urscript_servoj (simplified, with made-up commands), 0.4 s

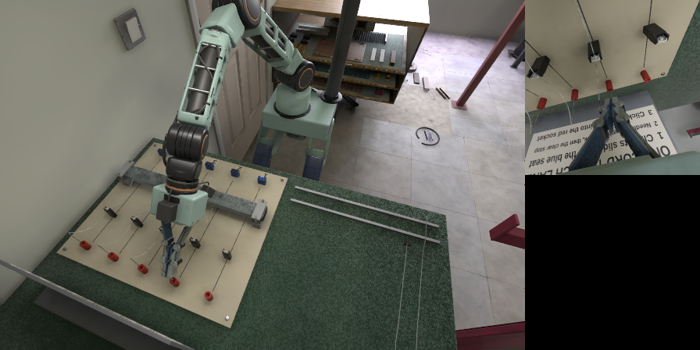R joints 27 38 31 82 -31 25 15, 768 -67 82, 65 0 -76, -1 100 0, 0. Torso joints 235. Base. Camera 873 201 644, -58 -23 -78, -35 94 -2
servoj([0.4770, 0.6694, 0.5434, 1.4395, -0.5467, 0.4359, 0.2581])
rq_move(255)
set_torso([0.235])
set_base([0.000, 0.000, 0.0000])

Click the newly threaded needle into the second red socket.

servoj([0.4583, 0.6878, 0.5106, 1.4621, -0.5617, 0.3891, 0.2781])
set_base([0.000, 0.000, 0.0001])
